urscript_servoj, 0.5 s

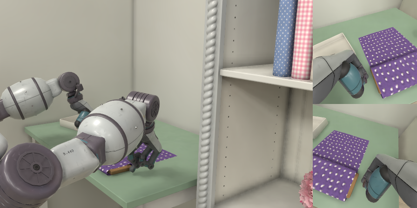R joints 63 26 -39 77 49 -80 36, 807 -129 25, -36 30 -88, 93 1 -37, 0, tips 29 54 100, 26 59 153, 9 54 93. L joints 55 18 -14 78 35 -90 22, 801 204 26, -35 -32 -88, -93 -2 37, 0, tips 29 -54 100, 26 -60 154, 8 -54 93. Torso joints 507. Base. Camera 199 -1045 496, 59 78 -22, 80 -60 2
servoj([1.1075, 0.4486, -0.6818, 1.3456, 0.8594, -1.4004, 0.6317]) # right
rq_move(255) # right
set_thumb([0.029, 0.054, 0.100]) # right
set_index([0.026, 0.059, 0.153]) # right
set_middle([0.009, 0.054, 0.093]) # right
servoj([0.9555, 0.3155, -0.2470, 1.3637, 0.6135, -1.5747, 0.3860]) # left
rq_move(255) # left
set_thumb([0.029, -0.054, 0.100]) # left
set_index([0.026, -0.060, 0.154]) # left
set_middle([0.008, -0.054, 0.093]) # left
set_torso([0.507])
set_base([0.000, 0.000, 0.0000])

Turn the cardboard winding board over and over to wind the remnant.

servoj([0.7441, 0.5938, -0.6129, 1.7747, 0.3643, -0.8287, 0.7901]) # right
set_thumb([0.029, 0.055, 0.100]) # right
set_index([0.026, 0.058, 0.153]) # right
set_middle([0.008, 0.055, 0.094]) # right
servoj([0.5699, 0.4341, -0.2339, 1.7826, 0.4662, -0.9072, 0.3957]) # left
set_thumb([0.030, -0.055, 0.100]) # left
set_index([0.025, -0.059, 0.154]) # left
set_base([0.000, 0.000, -0.0003])
